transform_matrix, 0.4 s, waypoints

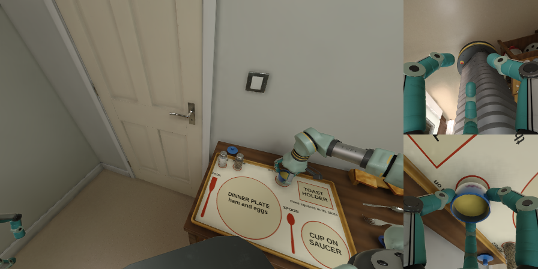R 413 -504 49, 8 -6 -99, 17 98 -4, 52, tips 0 -34 146, 30 17 146, -30 17 146. L 338 411 190, 0 0 -100, 94 -35 0, 53, tips 0 35 146, 30 -18 147, -30 -17 146. Base. Head -15 40. Camera 106 -23 652, 74 -20 -64, -27 -96 0
right matrix: -0.982 0.167 0.085 0.413 0.163 0.985 -0.058 -0.504 -0.093 -0.043 -0.995 0.049; gripper: 0.052; thumb: 0.000 -0.034 0.146; index: 0.030 0.017 0.146; middle: -0.030 0.017 0.146
left matrix: 0.350 0.937 0.001 0.338 0.937 -0.350 0.000 0.411 0.000 0.001 -1.000 0.190; gripper: 0.053; thumb: 0.000 0.035 0.146; index: 0.030 -0.018 0.147; middle: -0.030 -0.017 0.146
base: 0.000 0.000 0.000
head: -0.270 0.698

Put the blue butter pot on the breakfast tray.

right matrix: -0.982 0.165 0.087 0.413 0.160 0.985 -0.059 -0.504 -0.096 -0.044 -0.994 0.033; gripper: 0.037; thumb: 0.000 -0.023 0.142; index: 0.016 0.009 0.141; middle: -0.016 0.009 0.141
left matrix: 0.344 0.939 -0.007 0.338 0.939 -0.344 0.002 0.411 0.000 -0.007 -1.000 0.190; middle: -0.030 -0.018 0.146
base: 0.000 0.000 0.001
head: -0.270 0.696
